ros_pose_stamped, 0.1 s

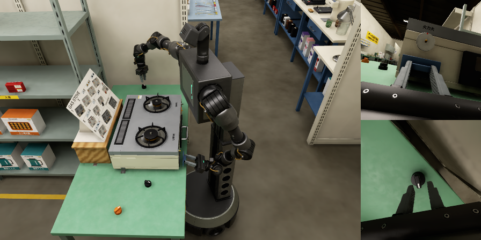R 301 -793 926, 0 0 -100, -75 -67 0, 28. L 193 147 895, 85 -25 46, -28 -96 1, 39. Base. Camera 467 1164 2120, -18 -74 -65, -96 27 -4
right_pose: {position: {x: 0.3012, y: -0.7929, z: 0.9262}, orientation: {x: 0.913, y: -0.408, z: 0.001, w: 0.002}}
right_gripper: {position: 0.0280}
left_pose: {position: {x: 0.1935, y: 0.1467, z: 0.8952}, orientation: {x: 0.514, y: -0.070, z: 0.846, w: 0.125}}
left_gripper: {position: 0.0386}
base: {forward: 0.0000, left: 0.0000, turn_left: 0.000}

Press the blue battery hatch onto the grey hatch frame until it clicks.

right_pose: {position: {x: 0.3014, y: -0.7934, z: 0.9255}, orientation: {x: 0.913, y: -0.408, z: 0.001, w: 0.001}}
left_pose: {position: {x: 0.1922, y: 0.1454, z: 0.8954}, orientation: {x: 0.516, y: -0.075, z: 0.844, w: 0.128}}
left_gripper: {position: 0.0005}
base: {forward: 0.0002, left: 0.0000, turn_left: 0.000}
